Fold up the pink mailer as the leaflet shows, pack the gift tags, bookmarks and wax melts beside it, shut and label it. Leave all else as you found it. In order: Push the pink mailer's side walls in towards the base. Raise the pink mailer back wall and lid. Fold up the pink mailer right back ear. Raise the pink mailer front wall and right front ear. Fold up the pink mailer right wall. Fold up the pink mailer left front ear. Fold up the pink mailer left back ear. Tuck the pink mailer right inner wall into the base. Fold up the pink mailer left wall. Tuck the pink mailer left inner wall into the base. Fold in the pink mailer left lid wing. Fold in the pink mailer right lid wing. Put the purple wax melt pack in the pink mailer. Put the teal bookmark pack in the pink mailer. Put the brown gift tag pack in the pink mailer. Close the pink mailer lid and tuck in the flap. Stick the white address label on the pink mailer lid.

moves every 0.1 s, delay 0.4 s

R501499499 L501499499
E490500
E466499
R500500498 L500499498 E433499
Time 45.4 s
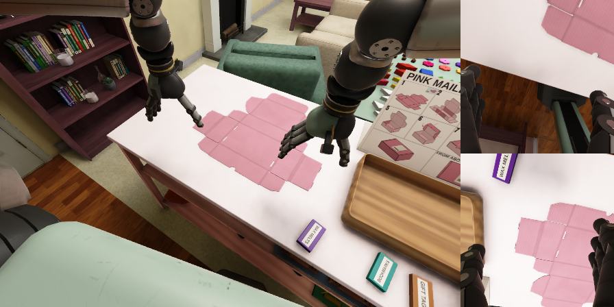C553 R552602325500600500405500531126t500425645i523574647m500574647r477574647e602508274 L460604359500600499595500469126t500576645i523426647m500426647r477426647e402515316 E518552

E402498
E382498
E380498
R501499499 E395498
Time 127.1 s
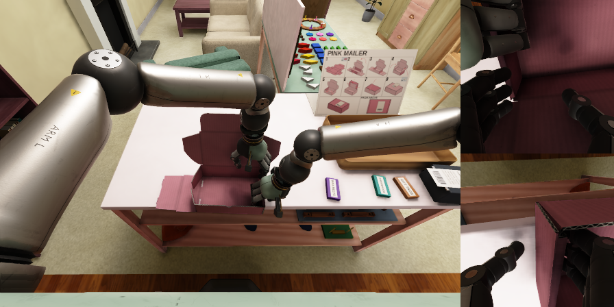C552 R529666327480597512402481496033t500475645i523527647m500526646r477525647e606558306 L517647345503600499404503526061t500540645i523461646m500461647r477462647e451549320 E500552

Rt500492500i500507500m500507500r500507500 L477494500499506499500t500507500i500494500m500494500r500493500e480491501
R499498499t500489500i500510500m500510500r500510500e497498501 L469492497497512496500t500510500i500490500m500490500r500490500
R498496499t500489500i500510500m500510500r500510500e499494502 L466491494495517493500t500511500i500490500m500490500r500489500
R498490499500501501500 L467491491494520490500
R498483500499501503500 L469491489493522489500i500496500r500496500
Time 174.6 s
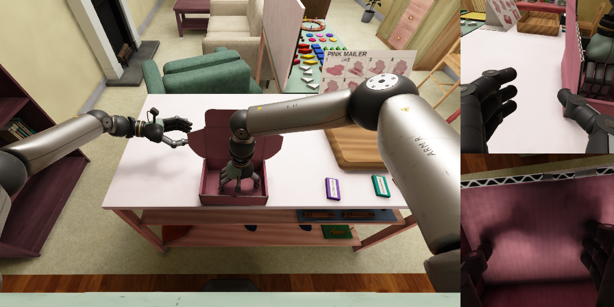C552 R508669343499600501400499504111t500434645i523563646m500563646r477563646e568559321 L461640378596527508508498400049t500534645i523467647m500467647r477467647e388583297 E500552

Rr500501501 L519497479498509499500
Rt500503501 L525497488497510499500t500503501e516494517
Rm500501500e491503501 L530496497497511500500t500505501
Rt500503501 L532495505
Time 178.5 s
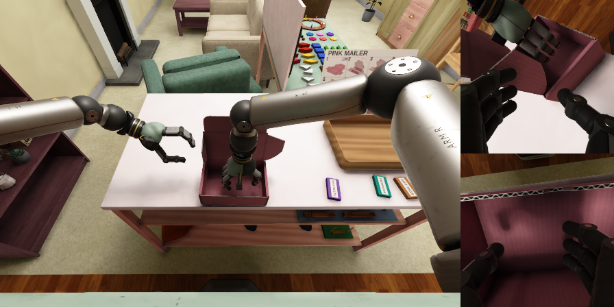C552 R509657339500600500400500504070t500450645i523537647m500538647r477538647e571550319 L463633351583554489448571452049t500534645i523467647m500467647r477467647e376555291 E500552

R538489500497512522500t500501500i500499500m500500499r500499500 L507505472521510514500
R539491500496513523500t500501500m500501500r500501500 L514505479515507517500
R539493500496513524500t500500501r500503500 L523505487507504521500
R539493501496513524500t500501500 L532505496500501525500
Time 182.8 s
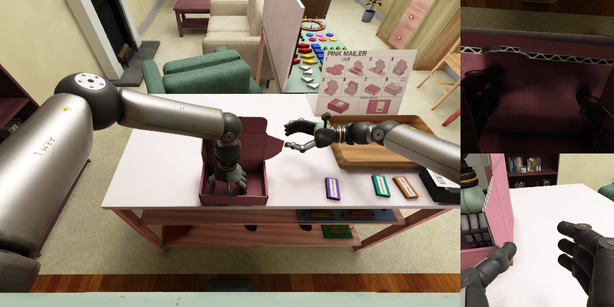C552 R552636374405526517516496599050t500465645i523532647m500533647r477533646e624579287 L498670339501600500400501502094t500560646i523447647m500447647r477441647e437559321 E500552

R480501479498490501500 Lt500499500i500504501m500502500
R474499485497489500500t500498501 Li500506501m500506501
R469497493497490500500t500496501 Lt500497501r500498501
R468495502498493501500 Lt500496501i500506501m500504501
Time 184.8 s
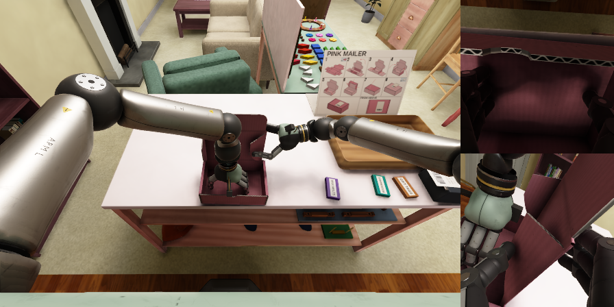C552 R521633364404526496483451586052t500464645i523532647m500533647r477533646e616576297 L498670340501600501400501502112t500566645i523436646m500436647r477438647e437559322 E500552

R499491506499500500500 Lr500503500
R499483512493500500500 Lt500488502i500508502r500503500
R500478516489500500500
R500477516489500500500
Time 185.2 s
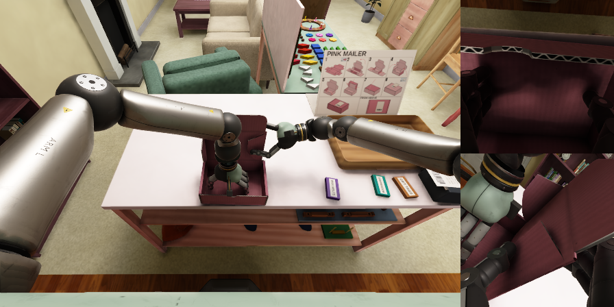C552 R519632365403525498481432571051t500465645i523533647m500533647r477533646e616576297 L499670340501600500400501502112t500567645i523437646m500437646r477433646e437559321 E500552

R500480512495499500500i500500499 Lt500487502
R500485507504498500500
R499491501511498500500 Lt500486502
R499494498516498500500 Li500509503m500505502r500502501
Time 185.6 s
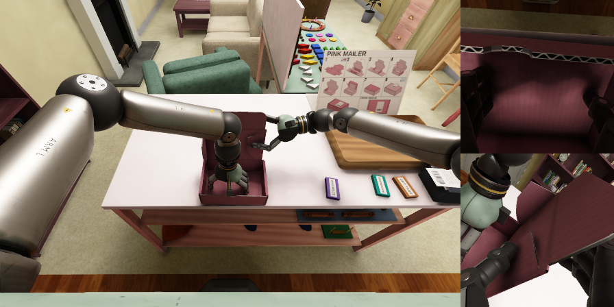C552 R519627368403525496481436575050t500465645i523533647m500533647r477533646e614574299 L498670340501600500400501502112t500567645i523437646m500437646r477436646e438560322 E500552

R499495497518498501500
R499495497519498501500t500504499i500499500 Lt500486503
R499497497519497500500i500499501e505491497 Lt500485503r500503501
R499498497518497499500t500506499i500498501 Li500510503m500506502
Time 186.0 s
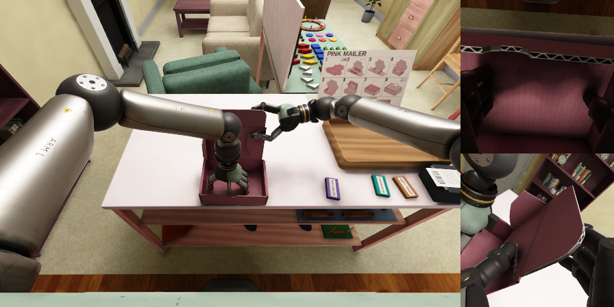C552 R519619372403525494479436574051t500465645i523533646m500533647r477533646e613571301 L499670340501600500400501502112t500566644i523436646m500436646r477436646e438560321 E500552

R499499497519497499500t500507499 Lm500506501
R499501497520497500500i500496500 Li500510502
R499502496519496500500t500508499 Lt500484503m500507501
R499502496519496499500i500495499 Li500511502r500503500
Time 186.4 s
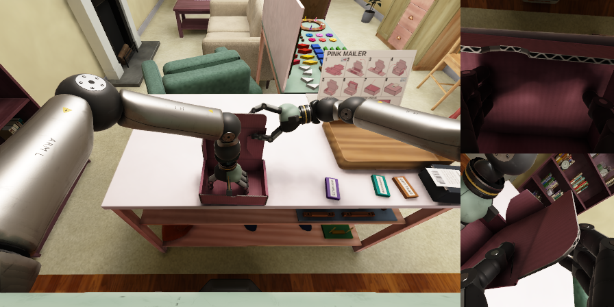C552 R519617370403526497477419555053t500462645i523535646m500533647r477533646e616568299 L498670340501600500400501502112t500566644i523436647m500436647r477436647e437560322 E500552

R499503496520497499500i500494499
R499505495520497499500 Lt500483503
R499508494520496499500t500504500i500494499 Lr500503501
R499511493519495499500i500493499
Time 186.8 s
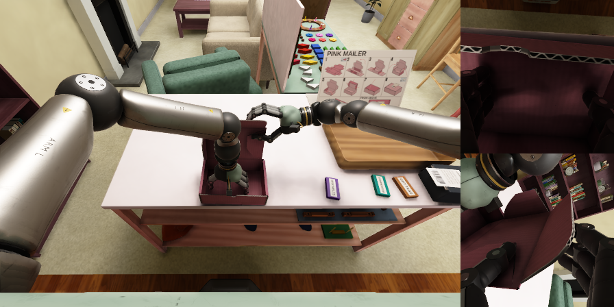C552 R519617368404526500475408531051t500465645i523536647m500533647r477533646e618566298 L498670340501600500400501502112t500566644i523436647m500437647r477436647e437560322 E500552

R499514491519494499500t500500501 Lt500482504
R498517490518494500500t500496501i500492499
R499520490517495500500t500493502
R499523489516496499500t500492502i500492499e498505501 Lt500482503
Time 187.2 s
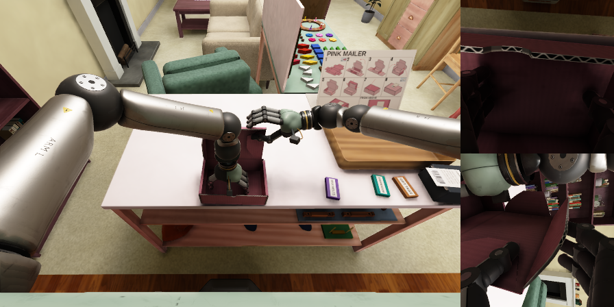C552 R519618365404527502473404508047t500469644i523535647m500533647r477533646e620565296 L498670340501600500400501502112t500566644i523437646m500437646r477437646e437560322 E500552

R500521491511497499500t500492501e497503502 Li500511503e505512500
R501515493507497500500t500493501 Lt500481503r500502501
R508501492502499500500t500494500m500497500
R516488490498500499500t500494500i500501500r500498500
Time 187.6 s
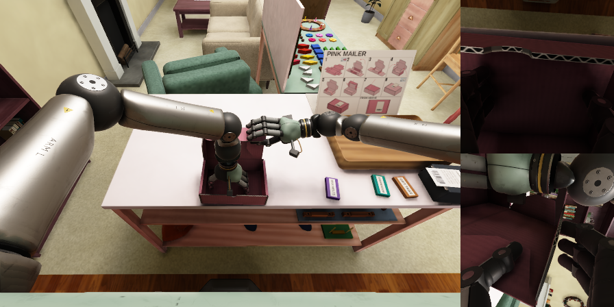C552 R519624361404527502473406477044t500472644i523534647m500533647r477533646e621566295 L499670340501600500400501502111t500566645i523437646m500437646r477437647e438560322 E500552

R523480490493499497500i500504500m500494499r500497500 Lt500482502
R526479492489498496500i500505501r500499500 Li500512503
R527481497486497495500t500499500m500494499 Lm500507502
R526485500484496493500t500502499 Li500513503r500503501
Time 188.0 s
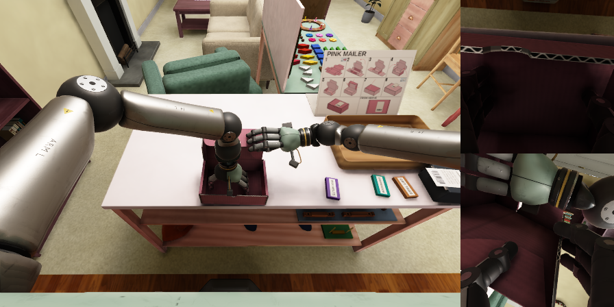C552 R519629358404527502474410465053t500467645i523528646m500537647r477535647e622566294 L498670340501600500400501502110t500565645i523436646m500437646r477437647e438560322 E500552

R523488502484498492500t500503500
R520490501484500492500i500501500m500501500
R519492501485502492500t500502500
R517493501486503491500m500502500 Li500513502
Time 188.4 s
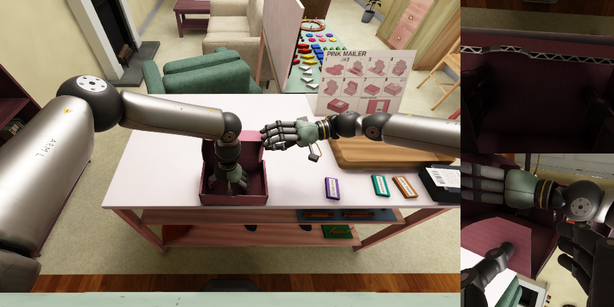C552 R531620354405532496470407478053t500462645i523532647m500533646r477533646e627558289 L498670340501600500400501502109t500564645i523436647m500437646r477436647e437560322 E500552

R514495502488502492500 Lr500504500
R509496502492502495500 Lt500484501
R503498501496501497500 Li500514502
R501500500
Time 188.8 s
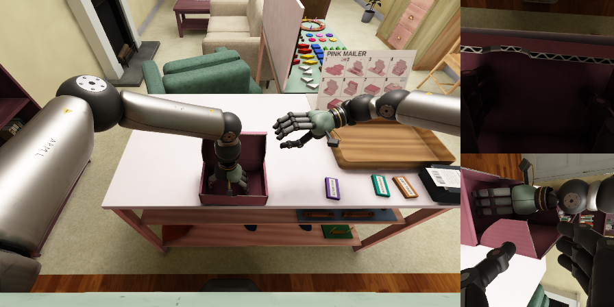C552 R541615354410541488459409500049t500464645i523532647m500531646r477533646e627551289 L498670340501600500400501502109t500564645i523436647m500437647r477437647e437560321 E500552

Lt500485502m500506502r500501501
hold
hold
Lt500487502m500505501
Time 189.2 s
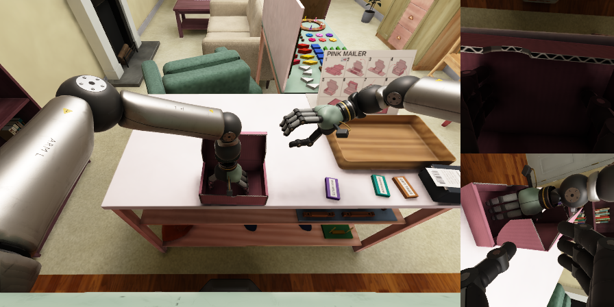C552 R546614354413546485452414513050t500465645i523533647m500532646r477533646e626547289 L498670340501600500400501502108t500564645i523437647m500438647r477439647e437560321 E500552

R499501501 Lr500499500
R499502502 Lt500488503i500512502
Li500511502
hold
Lt500489503i500511503r500498500
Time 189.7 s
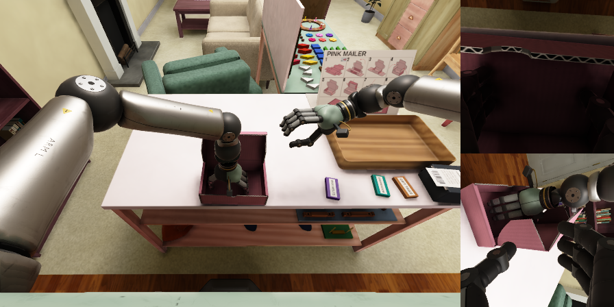C552 R546614354413547485451414513050t500465645i523533647m500532646r477533646e626547289 L498670340501600500400501502107t500563645i523438647m500438647r477439647e437560321 E500552

Li500510503r500497500
R502502499500500497500t500497500i500504500m500504501r500504500 L497515497502500502500t500490503m500504502
R508506498500501492500t500493500i500507500m500508501r500507500 L497513497505500502500t500491502m500503501
R515511495501502486500t500490500i500510500m500511500r500510500 L497508496509500501500t500492502
R522516492502503480500t500489500i500511500m500511500r500510500e502483494 L497501495512500501500i500509503
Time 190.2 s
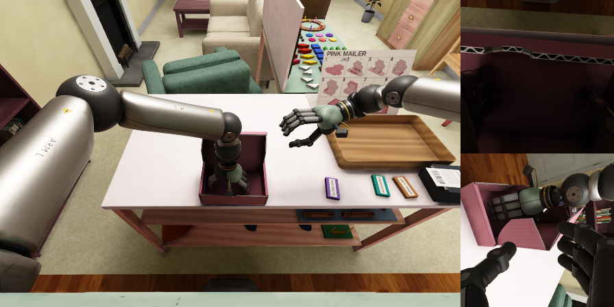C552 R546614354413547485451414513050t500465645i523533647m500532646r477533646e626547290 L498670340501600500400501502107t500563645i523438647m500438647r477439647e437560321 E500552

R525518490502503476500e502488495 L498488494512500502500t500494501m500499499r500500499
R527519489502503474500e501493497 L498470493507500502500t500497500i500509502m500497499r500501500
R527519488502503473500r500502500e501496499 L498456493503500500500t500505498i500499499
R526519488502503474500e498496502 L496453493501501498500t500508498i500493498
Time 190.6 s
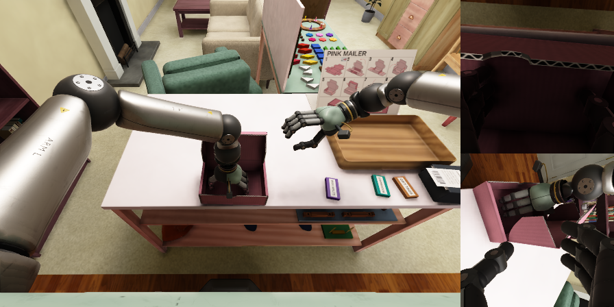C552 R550617353419556486442420514061t500460645i523538647m500538647r477538647e626543288 L498669339501600506400501502104t500562646i523438647m500440648r477437647e436559321 E500552

R526520489502503474500e496498505 L487459492500503497500i500491498
R525521490502503474500 L473473490499506496500m500499500
R525521490502503474500 L461482488498508494500
R524520490503503475500 L455488487497509493500
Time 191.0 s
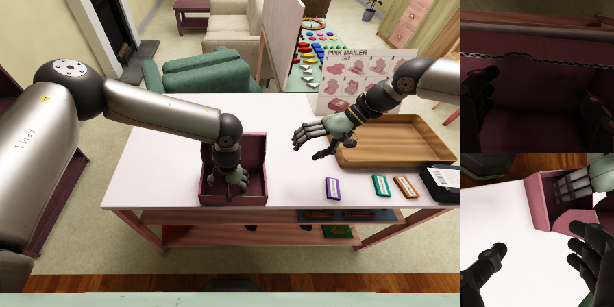C552 R562626349444582493418445515075t500453645i523546647m500546647r477545647e627540284 L498658336501599517400501502101t500557647i523446649m500439647r477437647e432551320 E500552

R526521489502503480500 L452490487497508494500e438496473
R526521490501502488500e501511502 L453491488497507495500e446496470
R529522489500501494500e508518495 L454491493496503499500
R529522490 L454493500495497504500
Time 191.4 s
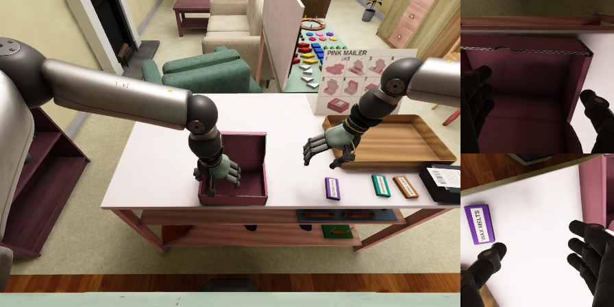C552 R573635345474597497405475518076t500452645i523546647m500546647r477545647e625538287 L490645333507598516401506508108t500563646i523438647m500438647r477437647e414543316 E500552

R525520492 L454495507494493508500
R518515494501500500500 L454496510494491509500
R511509496 L458496509495491509500
L466497506496493507500
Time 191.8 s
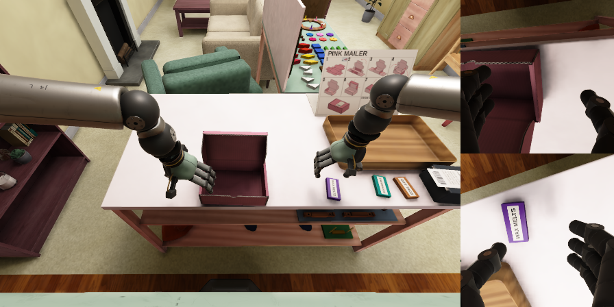C552 R588645341499600500402499521076t500452645i523546647m500546647r477545647e627542287 L468641328517598510403515518109t500564645i523437647m500437647r477437647e391542303 E500552

L479497503497496505500e501494500
hold
hold
R500500499 L500500499
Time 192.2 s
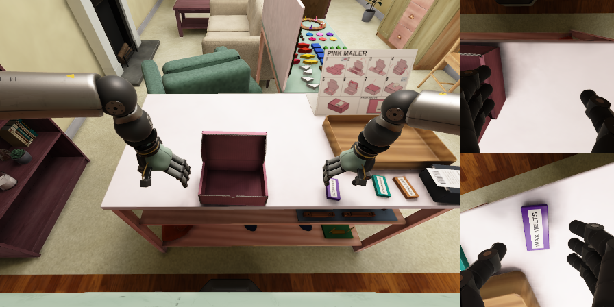C552 R595652338499600500402499521076t500452645i523546647m500546647r477545647e630546282 L450639331506600503400505508109t500564645i523437647m500437647r477437647e384540298 E500552

hold
hold
L500500499
R500498497
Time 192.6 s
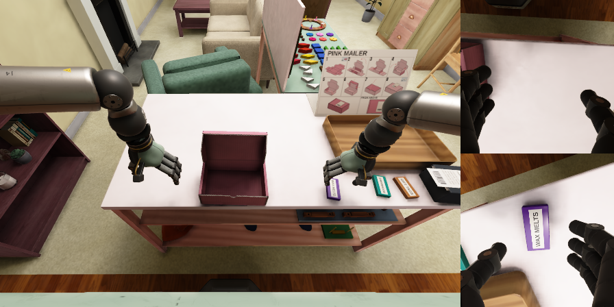C552 R596652338499600500402499521076t500452645i523546647m500546647r477545647e631546282 L443638333500600500400500502109t500564645i523437647m500437647r477437647e384538298 E500552

hold
hold
hold
R499506500t500504500i500497500m500497500r500496500
R499515500t500507500i500493500m500494500r500493500
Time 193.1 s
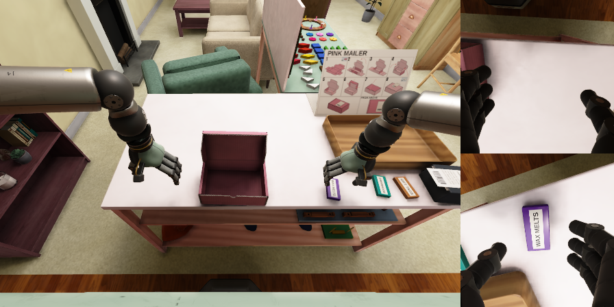C552 R596652338500600500402499521076t500452645i523546647m500546647r477545647e631546282 L443638333500600500400500503109t500564645i523437647m500437647r477437647e385538298 E500552

R500523500t500510500i500490500m500490500r500490500e496518507
R500527500t500505500i500495500m500495500r500495500e497523506
R500525499t500505500i500495500m500495500r500495500e496518506
R500521499i500498500m500498500r500498500e496510508
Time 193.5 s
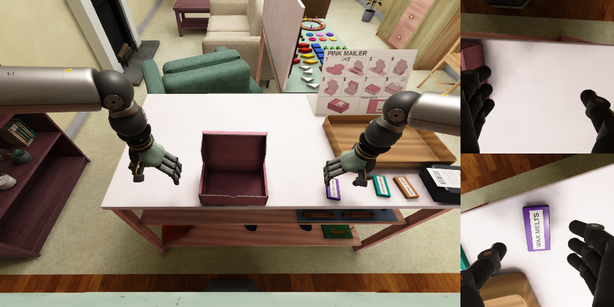C552 R596653338499600500402499521075t500453645i523546647m500546647r477545647e631546282 L443638333500600500400500503109t500564645i523437647m500437647r477437647e385538298 E500552

R499516498t500513498i500493499m500493499r500493499
R499510498t500502500i500498500m500498500r500499500
R500504499t500509498i500495499m500495499r500495499
Rt500497500i500501500m500501500r500502500
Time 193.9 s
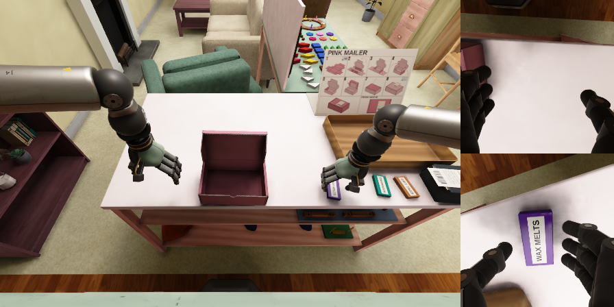C552 R596663338500600500402500521061t500460645i523538647m500538647r477537647e629553284 L443638333500600500400500503109t500564645i523437647m500437647r477437647e384538298 E500552

hold
Rt500496501
Rt500501501i500498501m500498501r500499501
Rt500504500i500495500m500495500r500496500
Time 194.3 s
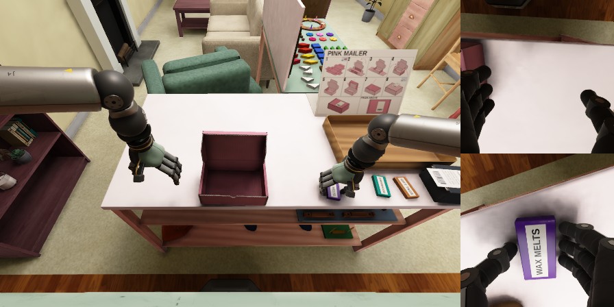C552 R596669338499600500402500521050t500466644i523534647m500534647r477534646e629556285 L443638333500600500400500503109t500564645i523437647m500437647r477437647e385538298 E500552

Rt500505500
Rt500505500i500495500m500495500r500495500
Rt500504500i500495500m500495500r500495500
Rt500504500i500495500m500495500
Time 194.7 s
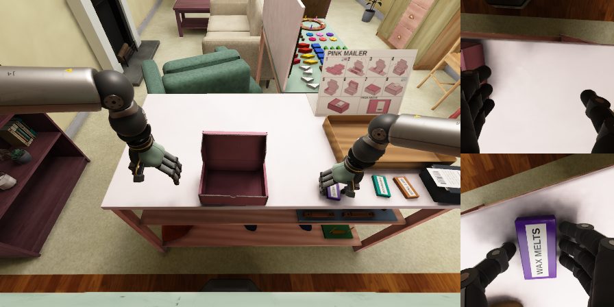C552 R596669338499600500402499521052t500465645i523534647m500535647r477535646e629556285 L443638333500600500400500503109t500564645i523437647m500437647r477437647e385538298 E500552

Rt500499500i500499500m500499500r500495500
Rt500503500i500499500m500499500r500499500
Rt500509498i500497499m500497499r500498499
Rt500514497i500494499m500494499r500496499
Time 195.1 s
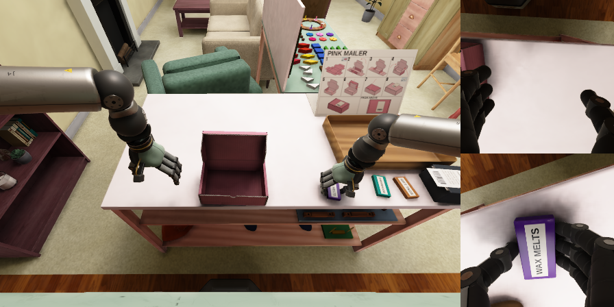C552 R596669338499600500402499521043t500469645i523529647m500529647r477530646e629556285 L443638333500600500400500503109t500564645i523437647m500437647r477437647e385538298 E500552

Rt500514496i500493498m500494498r500495498 L499499499500501500500
R499494499t500514496i500492498m500492498r500493498 L499500502501506498500
R499487499 L499501505502512496500
R497478499t500513497r500493499 L499501507504519495500
R494471497 L499501510505525493500
R487463496 L498502511504527492500
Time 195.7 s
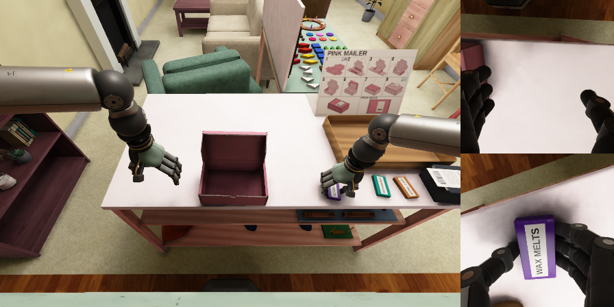C552 R596669338499600500402499521039t500471645i523528647m500528647r477528646e629556285 L443638333500600500400500504109t500564645i523437647m500437647r477437647e385538298 E500552

R479458495 L498502512504528492500e491503492
R473462493499499500500 L498502511505528493500e494501494
R468467492499498500500 L499501512505528492500e495503495
R461481491500496500500e487489516 L499502512505528492500e498504498
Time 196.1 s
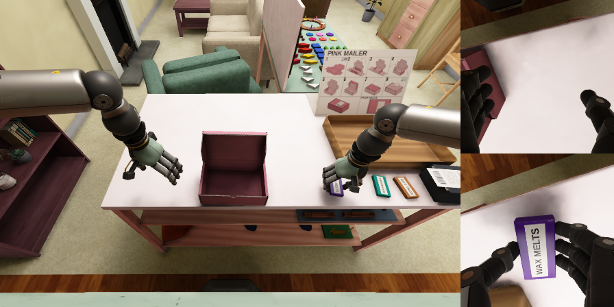C552 R594659338499600500402499521039t500471645i523528647m500528646r477528646e630553283 L443639337510599504407508535109t500564645i523437647m500437647r477437647e380540295 E500552

R453492489500494500500e481492523 L499502513505528492500
R450498488500493500500e478496526 L501503515505526492500
R450499488500493500500e474498528 L506503519505524493500
R451499488500494500500e472498528 L514505527506520495500
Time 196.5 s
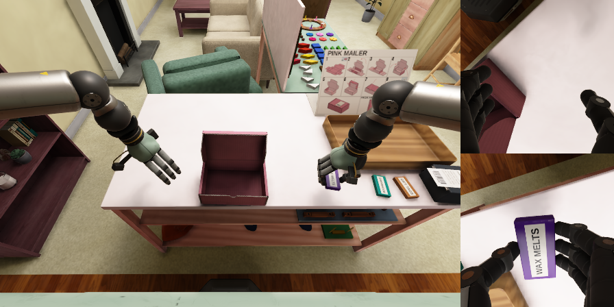C552 R582643335499600500402499519039t500471645i523527647m500528646r477528646e630546284 L443640343523597503430514570109t500564645i523437647m500437647r477437647e377541292 E500552

R453499488500494501500 L521507535506515496500
R461500489499495501500 L526508539505512496500
R472499493500496501500 L527507541505512495500
R486499495 L526508540506512495500
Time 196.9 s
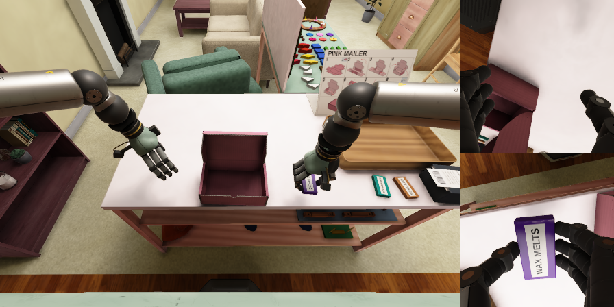C552 R561643330500600501400500509039t500471645i523527647m500528646r477528646e621544294 L445642351535594500464514592109t500564645i523437647m500437647r477437647e379542293 E500552

L527508541506512496500
L528508540506511496500
L529508537506510496500
L534510524504507497500
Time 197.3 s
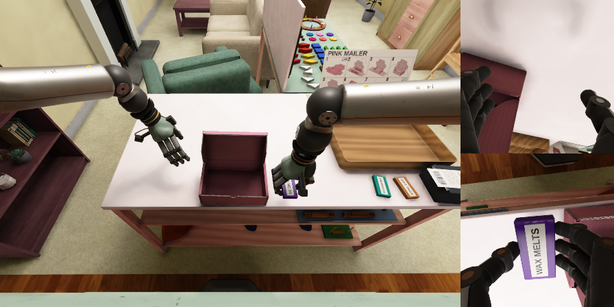C552 R547643327500600500400500503039t500471645i523527647m500528646r477528646e610544303 L454645366540592499481510598109t500564645i523437647m500437647r477437647e392545305 E500552

L540510509503504499500
L545510498
L547509492
R500499499 L547511490
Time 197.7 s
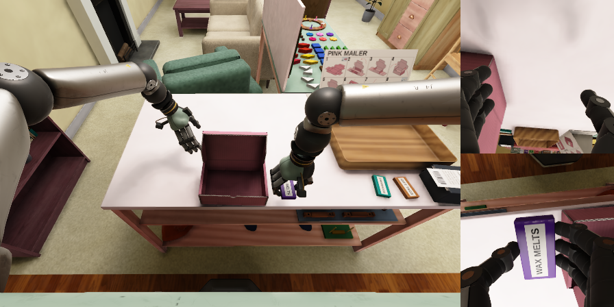C552 R545643326499600500400499502039t500471645i523527647m500528646r477528646e609544303 L468650385546589498500502600109t500564645i523437647m500437647r477437647e412552315 E500552

L545511490
L536510491
L527507493
L512503495
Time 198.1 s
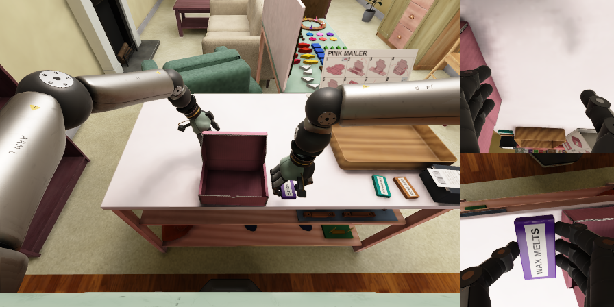C552 R545643326499600500400499502039t500471645i523527647m500528646r477528646e610544303 L488654385547588499503500600109t500564645i523437647m500437647r477437647e425557319 E500552

hold
hold
L499499499
hold
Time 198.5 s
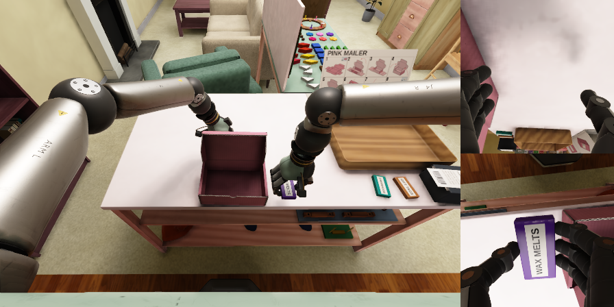C552 R545643326499600500400499502039t500471645i523527647m500528646r477528646e609544303 L503659382546589499503500600109t500564645i523437647m500437647r477437647e434561320 E500552

R498499499
R489500500
R477501501
R462502501501500499500e467499521
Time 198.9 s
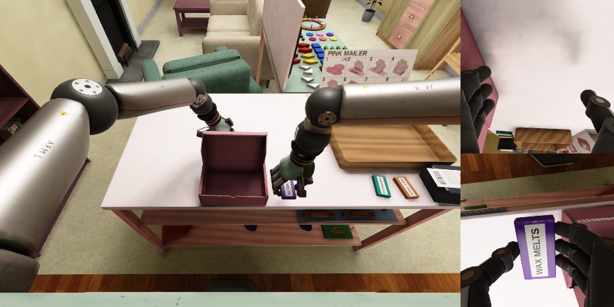C552 R545643326499600500400499502039t500471645i523527647m500528646r477528646e610544303 L503659382547589499502500600109t500564645i523437647m500437647r477437647e434561320 E500552

R453502502502500499500
R449502504
R449502505501501500500e454502519
R449502507e448494516
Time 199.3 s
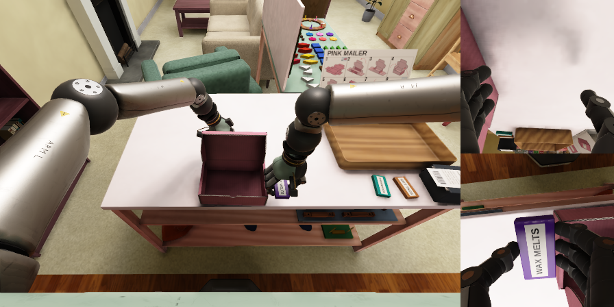C552 R538644327499600500400499503039t500471645i523527647m500528646r477528646e605544306 L503659382546589499502500600109t500564645i523437647m500437647r477437647e434561320 E500552

R450502509501500500500e448492512
R453505511e453502509 Le504499500
R456510512e457512507
R467518511e464515504
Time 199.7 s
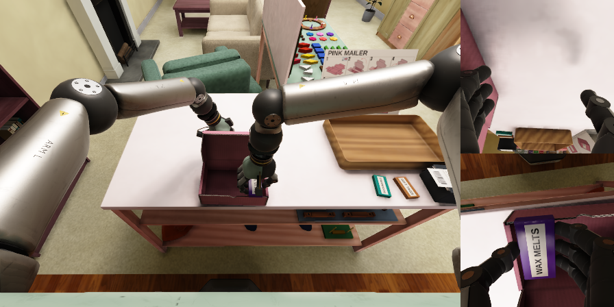C552 R520644329500600502400500503039t500471645i523527647m500528646r477528646e586544315 L503659381547589499502500600109t500564645i523437647m500437647r477437647e434561320 E500552

R481526508
R492530504
R499531501
R501529498
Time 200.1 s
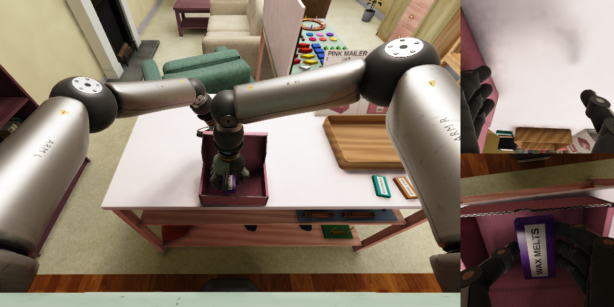C552 R499648334500600502400500503039t500471645i523527647m500528646r477528646e564545320 L503659382547588499503500600109t500564645i523437647m500437647r477437647e435560320 E500552

R501522499e500521499
R501514499e501514499
R501509499
R500504499
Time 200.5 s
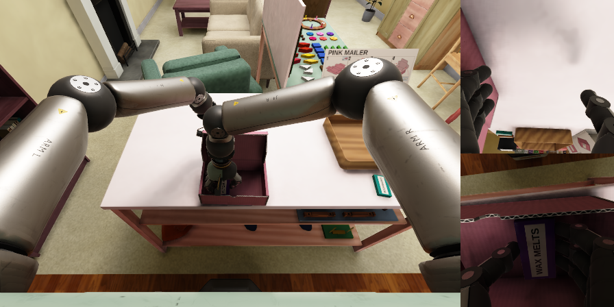C552 R494661336500600502400500503039t500471645i523527647m500528646r477528646e557553320 L503658381547588499502500600109t500564645i523437647m500437647r477437647e434560320 E500552

hold
hold
hold
hold
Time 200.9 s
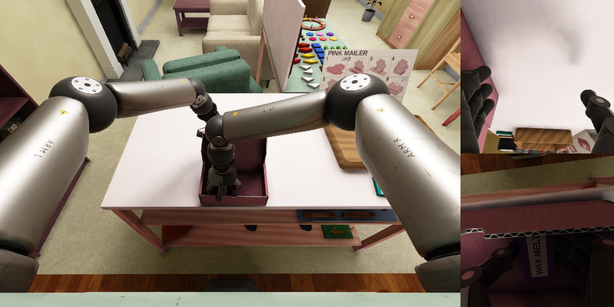C552 R494668336500600503400500503039t500471645i523527647m500528646r477528646e556559320 L503659381547588499502500600109t500564645i523437647m500437647r477437647e435560320 E500552

R501499499
R502498499
hold
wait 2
Rt500507498i500496499m500496499r500497499
